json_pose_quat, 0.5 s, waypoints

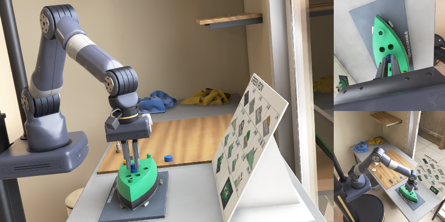R 420 -415 892, -1 1 -100, -100 0 1, 11. Base. Camera 591 -1496 1269, -6 97 -22, 99 3 -12
{"arm": {"position": [0.420, -0.415, 0.892], "rotation": [0.000, -0.708, 0.706, 0.004], "gripper": 0.011}, "base": [0.000, 0.000, 0.000]}

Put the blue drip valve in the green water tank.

{"arm": {"position": [0.419, -0.415, 0.880], "gripper": 0.000}}
